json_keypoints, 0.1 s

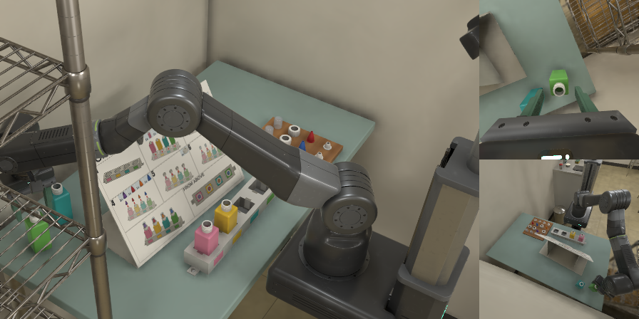R 694 307 127, 0 0 -100, 40 92 0, 62. Base. Camera -210 1024 1242, 35 -67 -65, -86 -51 6
{"arm": {"points": [693.7, 307.1, 246.7, 677.3, 269.7, 126.7, 709.9, 344.6, 126.7]}, "base": [0.0, 0.0, 0.000]}

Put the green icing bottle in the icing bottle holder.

{"arm": {"points": [694.1, 307.5, 222.8, 677.6, 270.0, 102.8, 710.3, 344.9, 102.8]}, "base": [-0.1, 0.1, 0.000]}
